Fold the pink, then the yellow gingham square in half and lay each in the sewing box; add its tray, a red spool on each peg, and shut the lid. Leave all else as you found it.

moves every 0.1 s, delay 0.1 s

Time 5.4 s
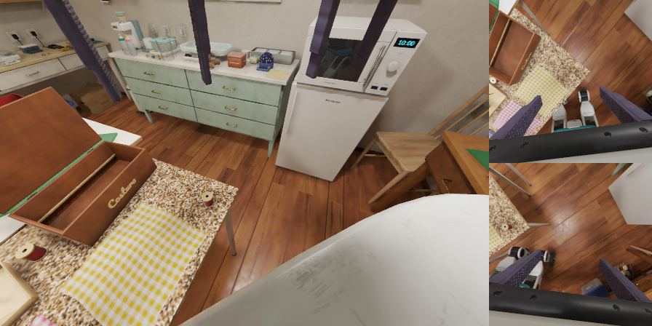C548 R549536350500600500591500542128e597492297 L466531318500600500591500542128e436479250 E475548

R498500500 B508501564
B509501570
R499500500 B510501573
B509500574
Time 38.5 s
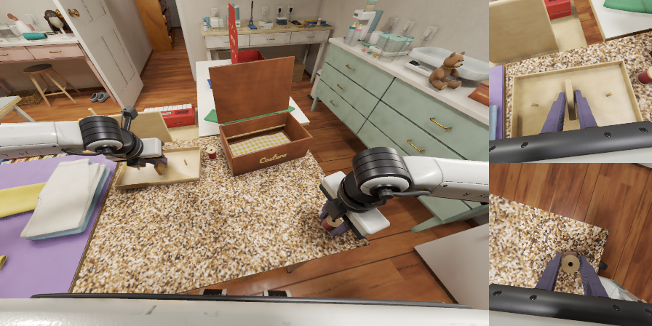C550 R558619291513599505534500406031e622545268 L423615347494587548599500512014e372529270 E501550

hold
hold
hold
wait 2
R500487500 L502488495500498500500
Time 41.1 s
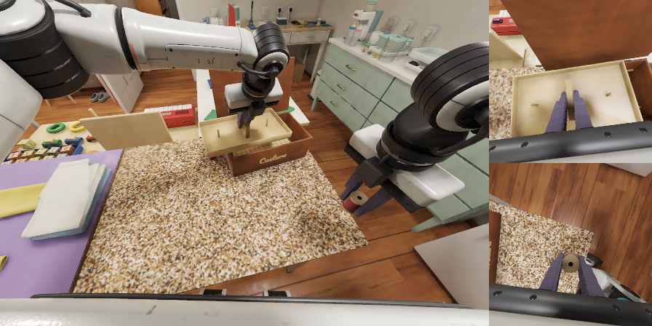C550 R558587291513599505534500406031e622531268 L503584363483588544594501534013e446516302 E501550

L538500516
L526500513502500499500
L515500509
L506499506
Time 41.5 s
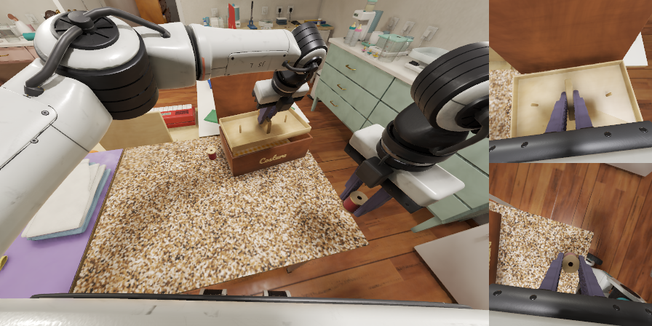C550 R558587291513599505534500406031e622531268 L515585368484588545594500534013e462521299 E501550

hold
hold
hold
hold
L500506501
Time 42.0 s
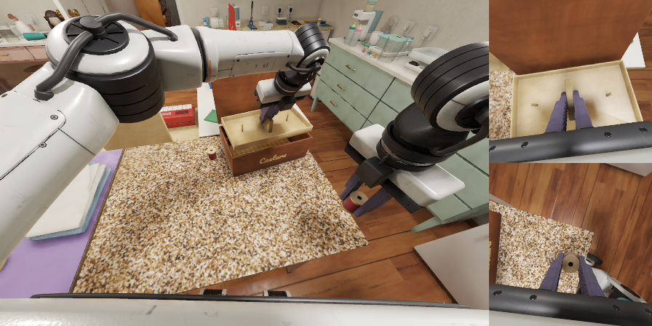C550 R558587291513599505534500406031e622531268 L516585369484587546594500534013e462521299 E501550

L500514501500501500500
L500517501
L500515500
L500518499
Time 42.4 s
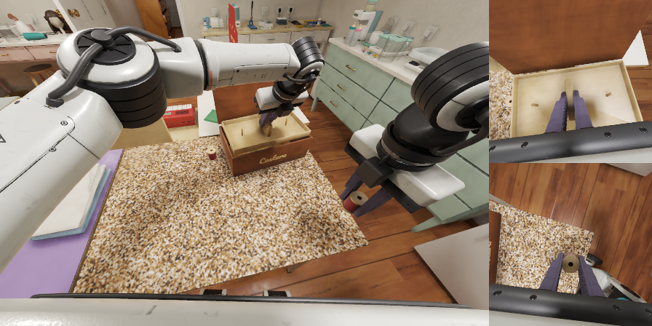C550 R558587291513599505534500406031e622531268 L516591369484587546594500533013e462524300 E501550

L500521500
L500521500
L501520500
L500515499
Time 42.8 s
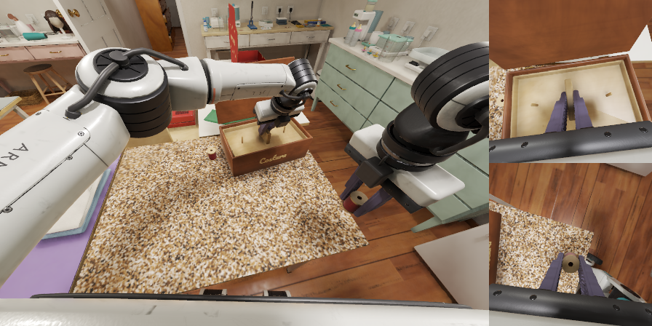C550 R558587291513599505534500406031e622531268 L516601369484587546594500533013e463529300 E501550

L500510500
L500507500
L500506500
L500504500
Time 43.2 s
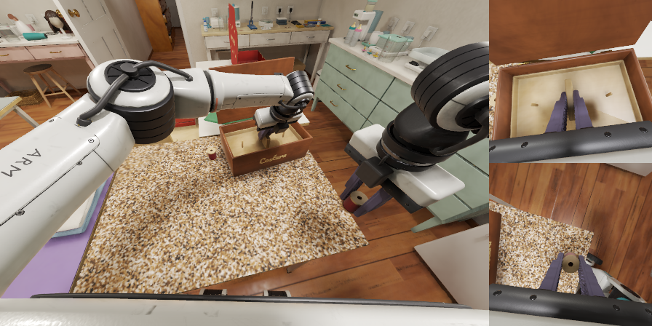C550 R558587291513599505534500406031e622531268 L516605369484587546594500533013e463531301 E501550

hold
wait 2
L500500500500500500527
hold
hold
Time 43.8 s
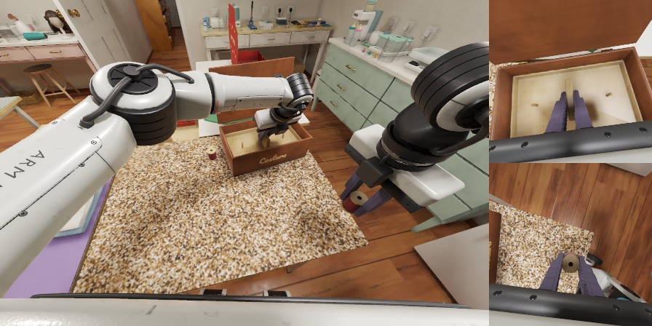C550 R558587291513599505534500406031e622531268 L516605369484587546594500533013e463532301 E501550

hold
hold
hold
L500492500
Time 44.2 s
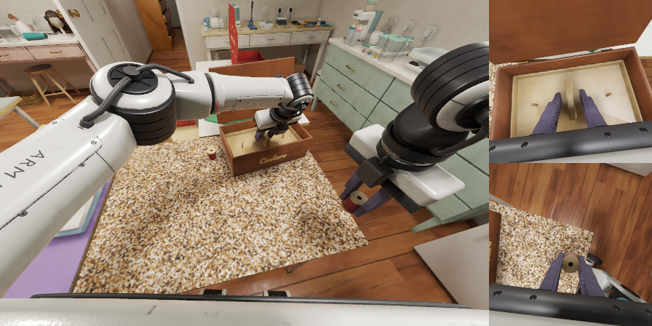C550 R558587291513599505534500406031e622531268 L516605369484587546594500533040e463532301 E501550

L500478500
L496467499499498499518
L488462497498495498500
R498499506500498500500 L478469495495490495500
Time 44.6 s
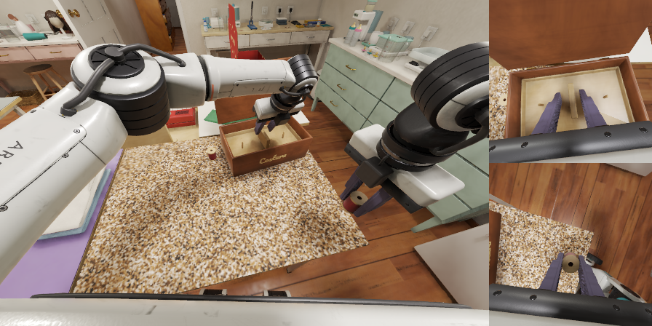C550 R558587291512599505534500406031e622531268 L514593369484588544593499536053e460525301 E501550

R495499518500494500500 L469483493491482490500
R491500533500489500500 L462495491489476488500
R488501547500484500500 L458500489489474487500
R486500555501480500500 L458501489488474487500
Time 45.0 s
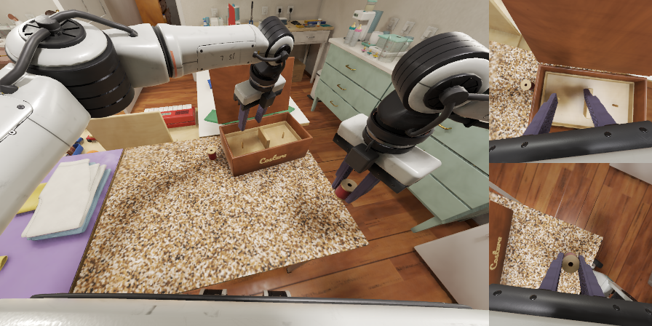C550 R555587304512599506548499413031e617532275 L498588365488596527576492564058e445522303 E501550

R485500560502478500500 L458501489488474487500
R484500563502478500500e474496524 L459502489488474487500
R483500564501478500500 L462503490489474487500
R483499564502478500500 L467504492489475488500
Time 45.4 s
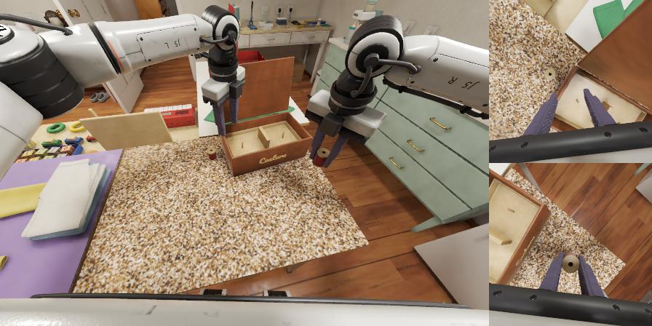C550 R548587331509599509574499433031e605531286 L481589360501600508543493590058e425524303 E501550

R484500563502477500500 L472506493489476488500
R484500564502477500500 L476515494491482491500
R483499564502478500500 L479528495496492496500e478513495
R484501560502479500500 L485535497499498499500e485512496
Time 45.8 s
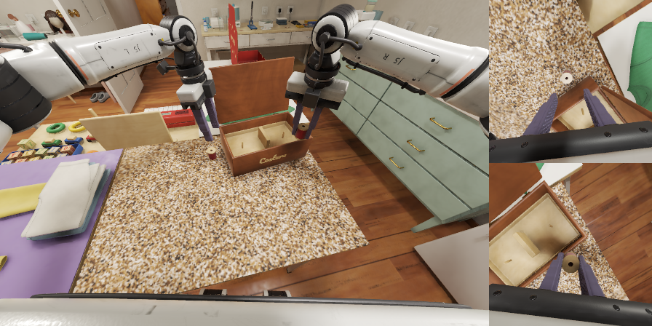C550 R541587358505599511592499461031e588531296 L470595358514599498519500598058e413529301 E501550

R487505553502480500500 L493531499e494512499
R490512541502485500500 L498522500e499512501
R494520522503493500500 L500510500e501505501
R498520508 L500502500
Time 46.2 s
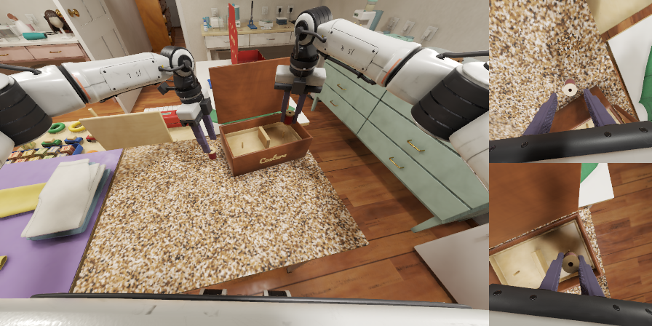C550 R537591374503599512598500481031e573532300 L468605357514599497518500598058e412534301 E501550

R501512502
R500501501500500501500
hold
hold
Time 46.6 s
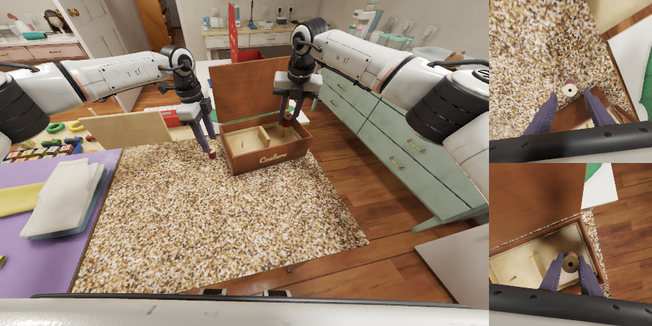C550 R537594375502599514598501481031e573534301 L468604358514599498518500598058e412532301 E501550

R500507499500500499500
R499514499499500499500
R499515499
R499512500
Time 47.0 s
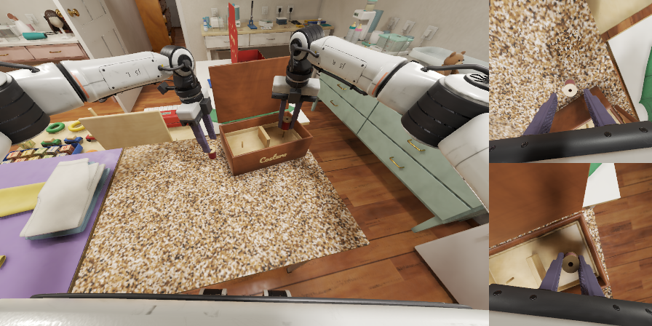C550 R536598375503599513598500481031e572535301 L468604358514599498518500598058e411532301 E501550

R500512500
R500514500
R500514500
R500513500
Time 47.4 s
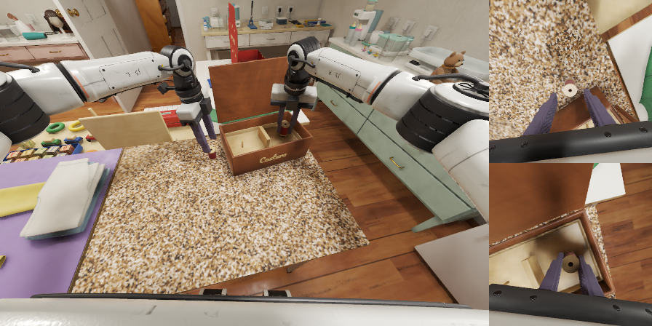C550 R536603375503599513598500481031e572538301 L468604358514599498518500598058e411532301 E501550

R500511500
R500508500
R500504500
hold
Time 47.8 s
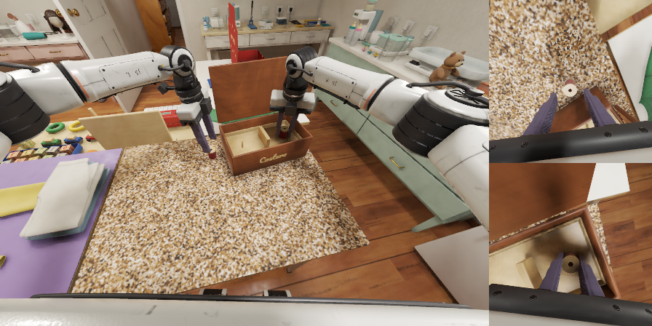C550 R536608375503599513598500481031e572540301 L468604358514599498518500598058e411532301 E501550

hold
L500510500
L500519500
L500524500
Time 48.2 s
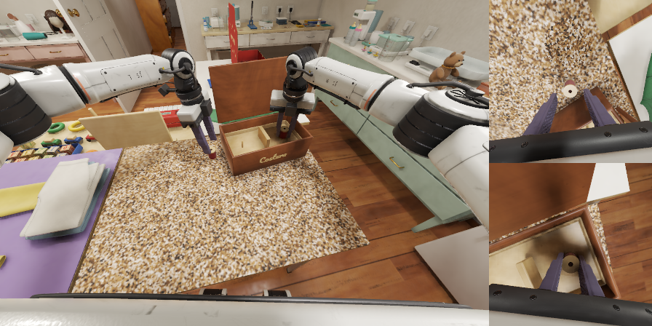C550 R536608375503599513598500481031e572540301 L468608357514599497518500598058e412534301 E501550

L501524501
L500523500
L500518500
L500510500
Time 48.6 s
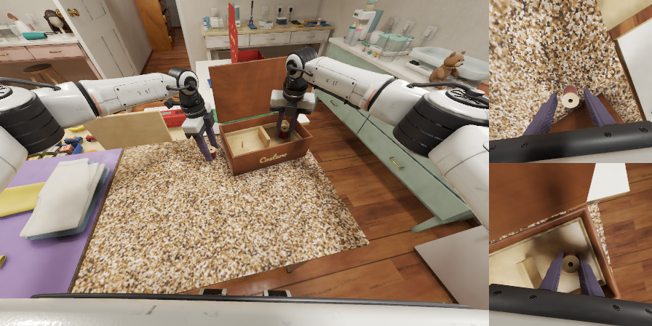C550 R536608375503599513598500481031e572540301 L468618357514599497518500598058e412539301 E501550

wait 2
R500501500500500500515 L500500500500500500460
L500500500500500500460
L500500500500500500460
L500500500500500500460
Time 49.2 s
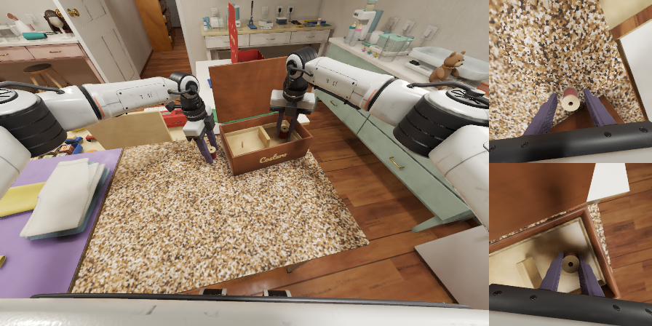C550 R536608375503599513598500481032e573540301 L468618358514599498518500598042e412540301 E501550

L500500500500500500468
hold
hold
hold
R500487500 L500486500
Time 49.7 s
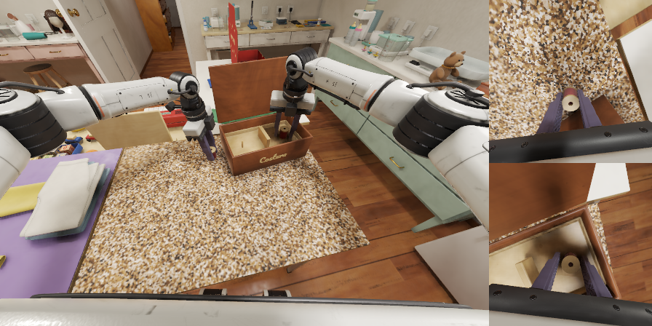C550 R536608375503599513598500481046e572540301 L468618357514599498518500598031e412540301 E501550

R501473500 L500471500
R504460499 L500456500
R510456498 L501448500
R527463496 L509445501
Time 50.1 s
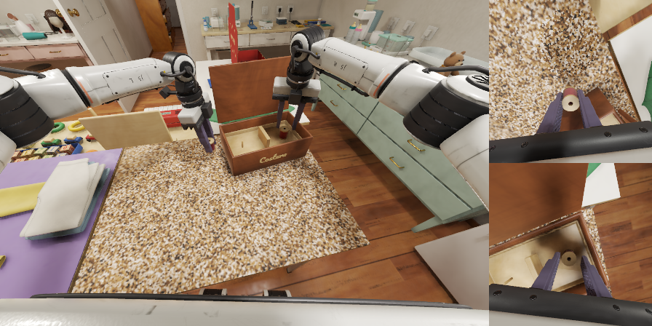C550 R537595374503599513598500481046e573535301 L468604358514599498518499598031e411534301 E501550

R544477493 L520451501
R556489491 L539467503
R558494490 L553485505
R558496491 L554500505
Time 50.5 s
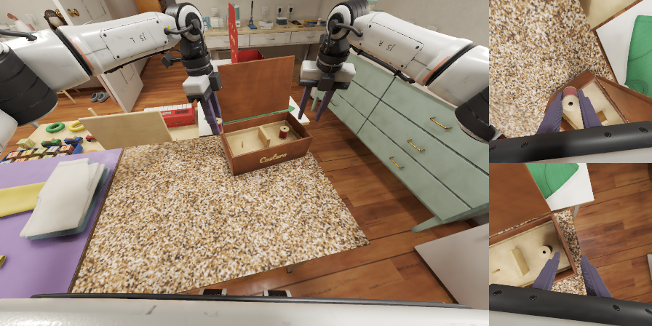C550 R560585371503599514598500481046e591530295 L483586359514599497518500598031e426525303 E501550

R556497491 L546509505
R551497491 L528518504
R545497492 L511522502
R534497494 L502516501
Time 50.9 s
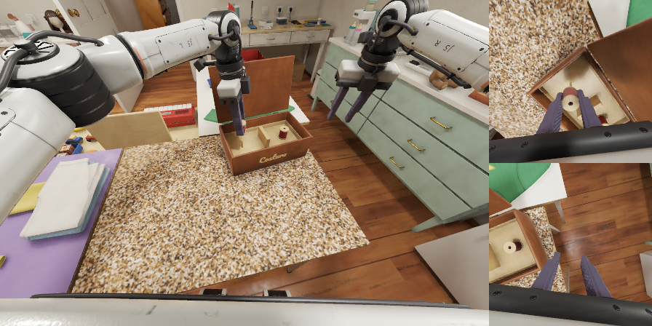C550 R582584367503599514598500481046e603530287 L496593360513599497518500598031e438529305 E501550

R522498496
R511499498
hold
L499500500
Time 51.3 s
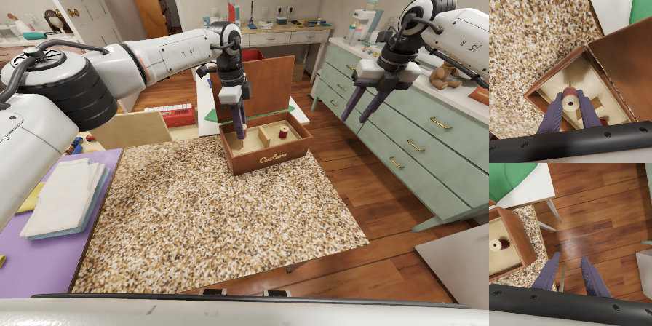C550 R589583366503599513598500481046e606530285 L497594360514599498518500598031e438529305 E501550

hold
L500501500
L501507500
L501513500
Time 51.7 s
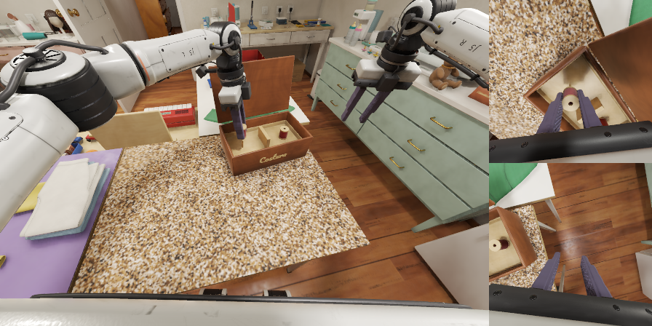C550 R589583366503599513598500481046e606530285 L497595360514599498518500598031e438530305 E501550

L501514500
L501512500
L500512499
L500513499
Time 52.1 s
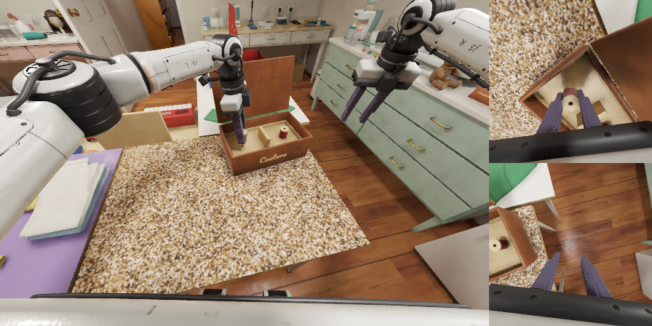C550 R588583366503599513598500481046e606530285 L497601360514599498518500598031e438533305 E501550

L500514500
L500513501
L500511500
L500508500
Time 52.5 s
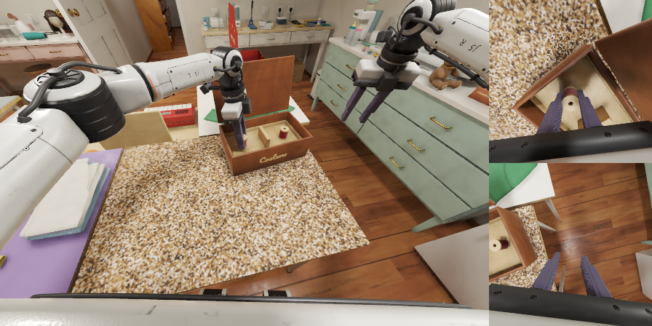C550 R588583366503599513598500481046e606530285 L497607360514599497518500598031e438536305 E501550

hold
L500501501
hold
hold
L500501500500500500515
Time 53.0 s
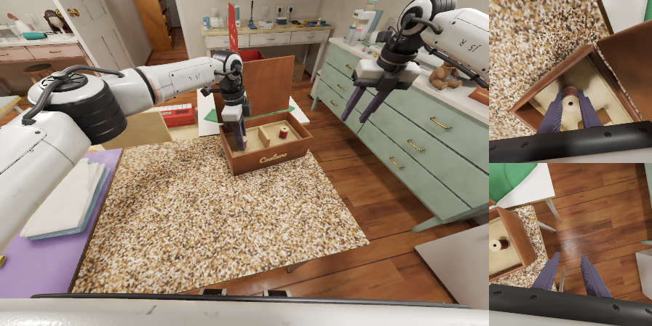C550 R588583366503599513598500481046e606530285 L497607360514599498518500598031e438536305 E501550

hold
hold
hold
R499499500500500500510 L500498500
R490496501501503502500 L500487500
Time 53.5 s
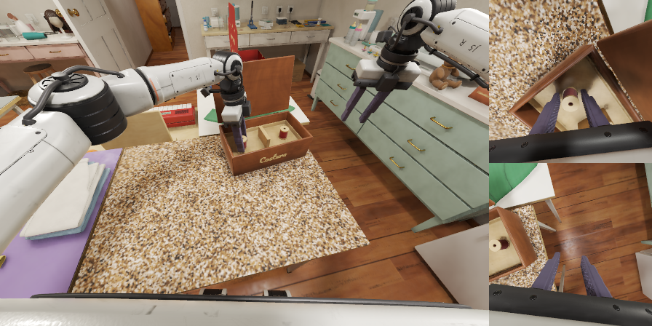C550 R588583366503599513598500481046e606530285 L497608360514599498518500598046e438536305 E501550

R478491502502506504500 L500475500
R464484503503509505500 L498463498
R454480504504511507500 L493458495e490475498
R447477505505513508500 L481463486e471475496
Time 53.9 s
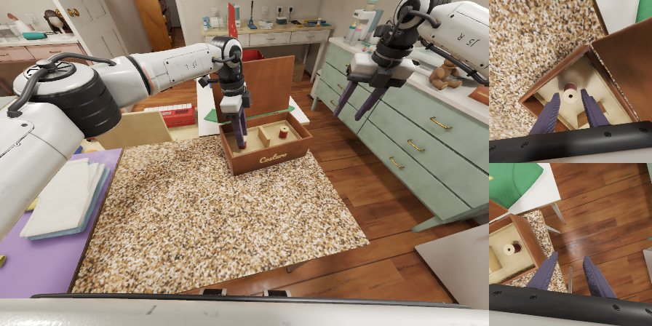C550 R577579367499599517596506471056e603528287 L496596359514599498518500598046e436528305 E501550

R445476505505515509500 L468474476
R443476505504515509500 L459486469
R443475506505514510500 L456492467
R444475506505514510500 L455496466
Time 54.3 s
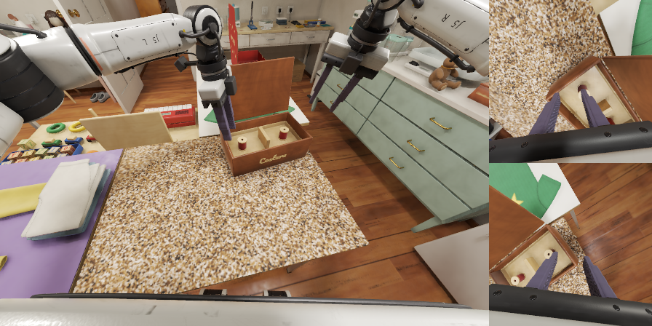C550 R553569369490596525585521452056e596526291 L482586349514599499518499598046e413523300 E501550

R445475505505515509500 L456497466
R444475507505516510500 L460497469
R445475510506516511500 L465497474
R448476518507518512500 L474498480
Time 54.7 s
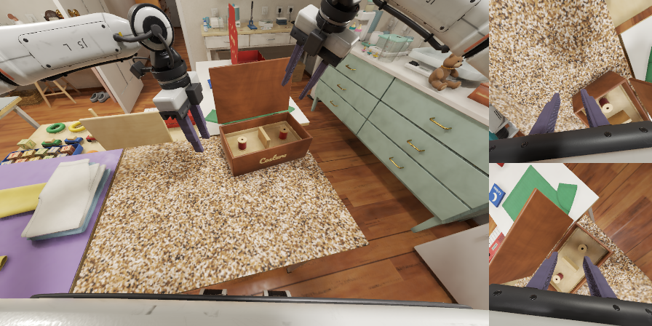C550 R529558372484592535568536437056e585521296 L464585336514599499518499598046e393524290 E501550

R453477526507521513500 L483499487
R464483536508522514500 L491500494
R477491543508522513500
R486504539505515509500
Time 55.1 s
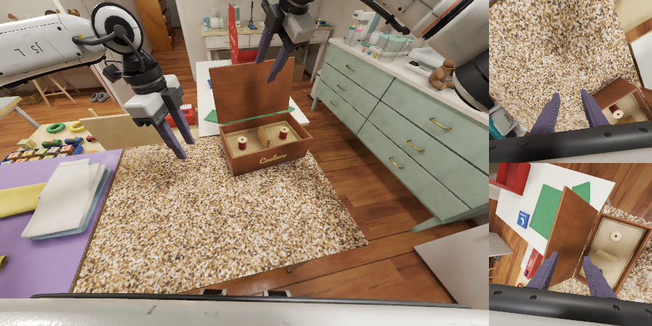C550 R510550385480584550538554425056e570519299 L458584331514599498518499598046e389524287 E501550

R491515530503506504500
R494521522
R497520516
R499512509501500500500
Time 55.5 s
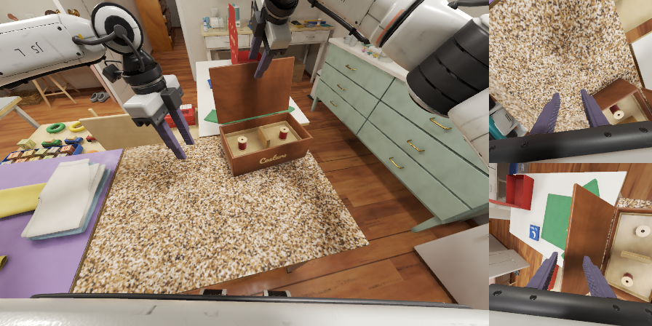C550 R506554396480581555527558423056e562521301 L458584331514599498518500598046e389524287 E501550

hold
L500500499
R501501500
R501500499 L500500500
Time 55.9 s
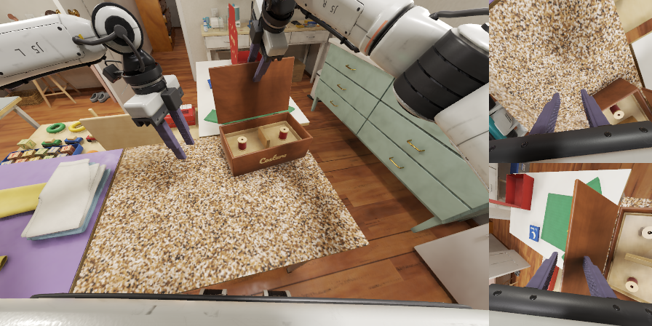C550 R506557398480581556527559424056e560523301 L458584331514599498518500598046e389524287 E501550

R504495490
R508490479
R511494469
R513501463501500501500
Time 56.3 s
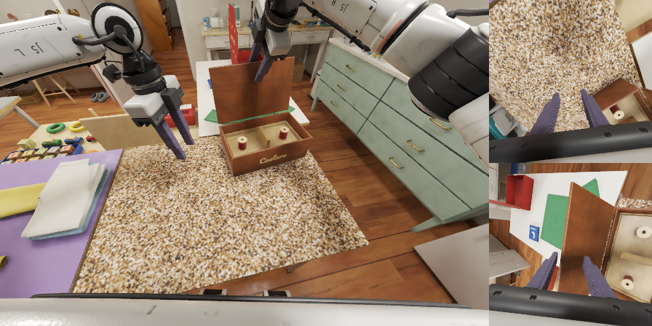C550 R508555394481581556527559424056e567522300 L458584331514599498518500598046e389524287 E501550

R515510458502500502500
R515517457504500502500
R514524459505500502500
R513527462506500502500
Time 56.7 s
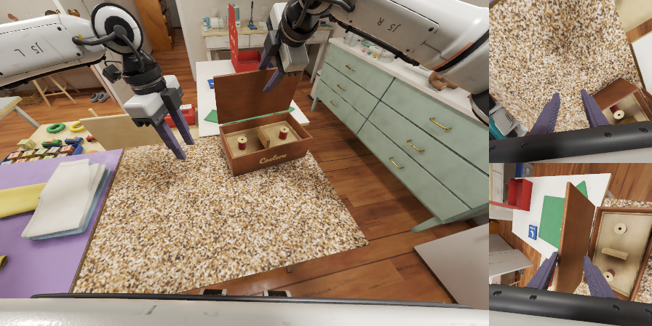C550 R514558376479577560525564427056e588526295 L458584331514599498518500598046e389524287 E501550

R513531465505500502500
R511533468505500502500
R509533473505500502500
R507532478505499502500
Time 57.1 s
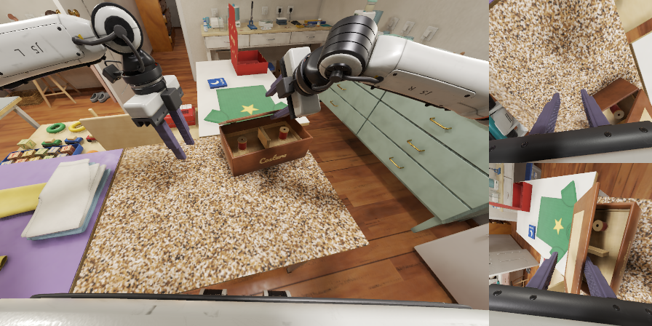C550 R519572359477569568523572435056e606537286 L458584331514599498518500598046e389524287 E501550

R506529483504499502500
R505526486503500501500
R503522490
R502519493500500500500
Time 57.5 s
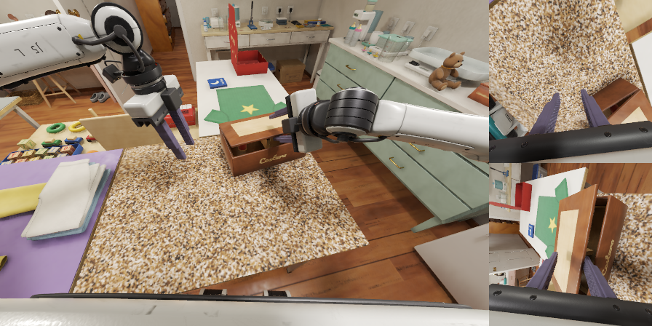C550 R522585352475564572521577439056e611544281 L458584331514599498518500598046e389524287 E501550

R501515495e503504497
R502511496
R501506498
R500504500
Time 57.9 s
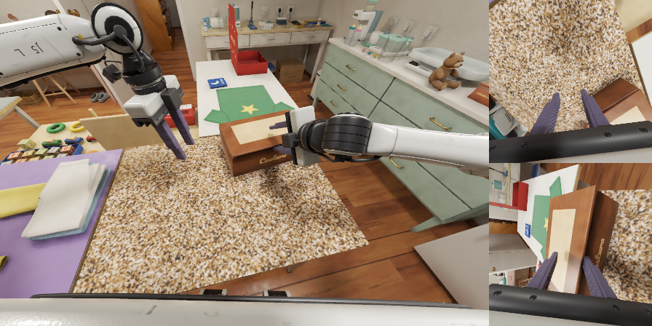C550 R523590350475564572521577439056e612546280 L458584331514599498518500598046e389524287 E501550

R500503500
R500503500
R500503500
R500502500
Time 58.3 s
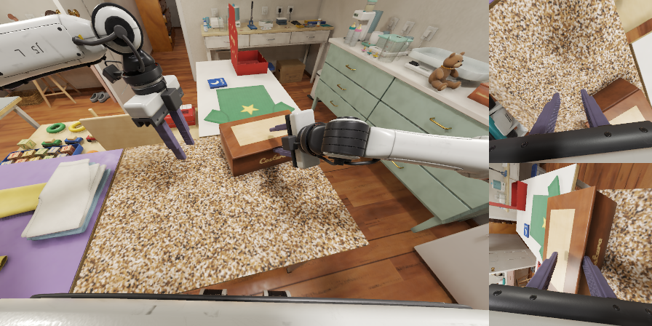C550 R523592350475564572521576439056e612547280 L458584331514599498518500598046e389524287 E501550

R500502500
R500503500
hold
hold
